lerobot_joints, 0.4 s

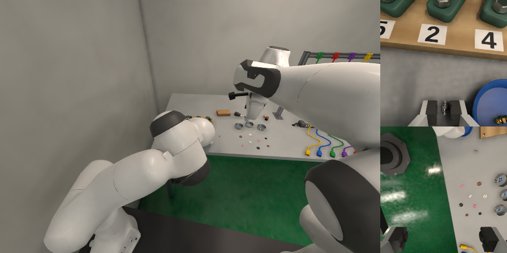R joints -51 -28 65 120 33 68 95, 538 -138 338, 9 12 -99, 99 -7 8, 80. L joints 78 56 -60 119 -58 -9 -61, 639 111 15, 69 17 -71, 24 -97 0, 14. Camera -80 16 725, 76 15 -64, 19 -98 0
{"right_j1.pos": -51.0, "right_j2.pos": -27.7, "right_j3.pos": 64.9, "right_j4.pos": 120.3, "right_j5.pos": 33.0, "right_j6.pos": 68.4, "right_j7.pos": 94.9, "right_grip.pos": 100, "left_j1.pos": 77.6, "left_j2.pos": 56.1, "left_j3.pos": -59.5, "left_j4.pos": 119.5, "left_j5.pos": -57.7, "left_j6.pos": -9.5, "left_j7.pos": -61.2, "left_grip.pos": 17}

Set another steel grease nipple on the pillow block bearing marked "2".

{"right_j1.pos": -51.1, "right_j2.pos": -27.7, "right_j3.pos": 64.9, "right_j4.pos": 120.3, "right_j5.pos": 33.0, "right_j6.pos": 68.4, "right_j7.pos": 94.9, "right_grip.pos": 100, "left_j1.pos": 78.0, "left_j2.pos": 57.3, "left_j3.pos": -60.3, "left_j4.pos": 119.4, "left_j5.pos": -57.5, "left_j6.pos": -10.8, "left_j7.pos": -60.8, "left_grip.pos": 11}
